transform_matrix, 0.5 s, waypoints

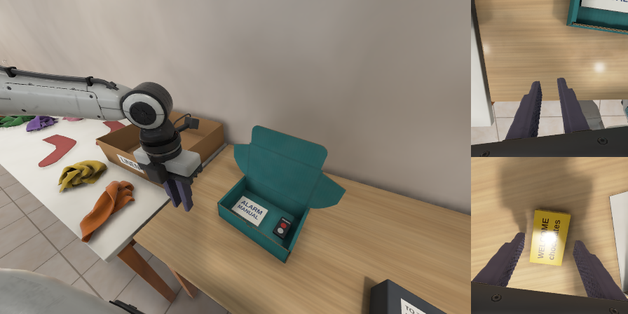R 369 -565 47, -1 0 -100, -47 -88 1, 74. L 337 249 162, 0 0 -100, 0 -100 0, 25. Base. Camera 151 31 510, 74 28 -61, 36 -93 0
right matrix: 0.885 -0.466 -0.007 0.369 -0.466 -0.885 -0.005 -0.565 -0.004 0.008 -1.000 0.047; gripper: 0.074
left matrix: 1.000 0.000 0.003 0.337 0.000 -1.000 0.002 0.249 0.003 -0.002 -1.000 0.162; gripper: 0.025
base: 0.000 0.000 0.000

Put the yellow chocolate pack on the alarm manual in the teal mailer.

right matrix: 0.885 -0.466 -0.004 0.369 -0.466 -0.885 -0.005 -0.565 -0.001 0.006 -1.000 0.014
left matrix: 1.000 -0.003 0.006 0.337 -0.003 -1.000 0.000 0.249 0.006 0.000 -1.000 0.162
